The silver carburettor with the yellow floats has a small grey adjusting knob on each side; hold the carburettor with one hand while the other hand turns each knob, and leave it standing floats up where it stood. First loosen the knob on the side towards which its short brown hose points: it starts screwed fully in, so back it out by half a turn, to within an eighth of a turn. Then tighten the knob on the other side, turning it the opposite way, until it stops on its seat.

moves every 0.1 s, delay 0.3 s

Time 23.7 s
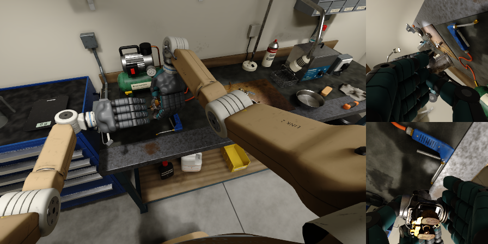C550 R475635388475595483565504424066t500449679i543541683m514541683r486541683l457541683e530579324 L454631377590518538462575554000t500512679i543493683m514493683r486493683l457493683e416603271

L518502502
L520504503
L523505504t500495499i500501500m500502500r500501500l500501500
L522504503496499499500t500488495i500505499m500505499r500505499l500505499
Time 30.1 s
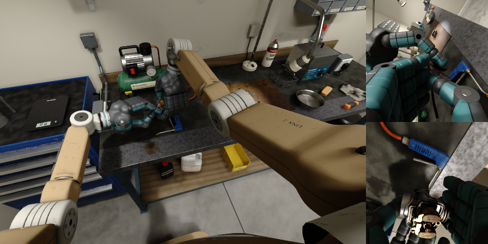C550 R480638389476596483564502424065t500450679i543541684m514541684r486541684l457541684e531579324 L465632380585523548503588453000t500509678i543495682m514495682r486495682l457495682e424609266

L514500504462489479500
L514500504462489479500
L509498502472492484500
L500496498487497492500
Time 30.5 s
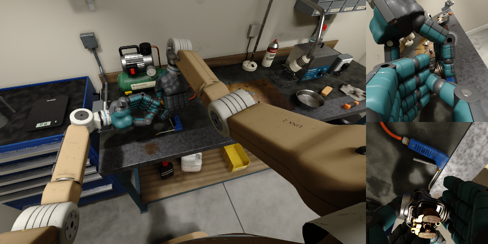C550 R480638389477596483565502424065t500450679i543541684m514541684r486541684l457541684e531579324 L465632381582527550538539416000t500509678i543495682m514495682r486495682l457495682e425610265

L490492494
L480489490
L479491489506502501500m500508497r500508497
L484494491515505506500i500506497m500506497r500506497l500506497
